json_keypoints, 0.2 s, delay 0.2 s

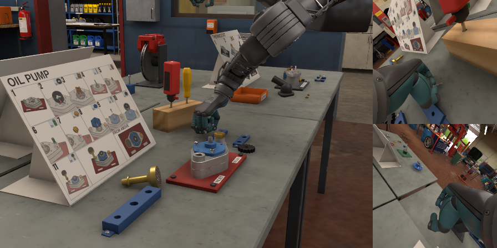R 441 -417 388, 1 -1 -100, 100 2 1, 13, tips 17 27 107, 17 67 108, 6 43 74, -10 41 66. L 409 219 4, 0 0 -100, -78 -63 0, 0, tips 17 -34 106, 19 -56 108, 6 -43 69, -10 -41 61. Base. Camera 397 1468 417, 6 -96 -29, -100 -6 1
{"right": {"points": [440.1, -416.8, 508.0, 424.6, -417.6, 387.9, 457.1, -417.1, 388.1], "thumb": [17.2, 27.4, 106.6], "index": [17.3, 66.5, 107.7], "middle": [6.4, 43.3, 74.3], "ring": [-9.9, 40.5, 65.9]}, "left": {"points": [409.4, 218.6, 124.3, 401.3, 212.7, 4.2, 417.0, 225.4, 4.3], "thumb": [17.1, -34.5, 106.3], "index": [18.6, -55.7, 107.7], "middle": [6.2, -43.5, 68.7], "ring": [-10.1, -41.4, 60.9]}, "base": [0.0, 0.0, 0.000]}

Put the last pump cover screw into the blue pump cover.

{"right": {"points": [439.9, -416.6, 507.9, 424.3, -417.5, 387.8, 456.8, -417.0, 388.0]}, "left": {"points": [411.1, 223.9, 152.6, 398.8, 224.1, 32.8, 415.6, 235.7, 32.8], "thumb": [17.2, -37.1, 105.4], "index": [18.6, -54.0, 106.9], "middle": [6.1, -43.5, 69.1], "ring": [-10.1, -41.3, 60.4]}}
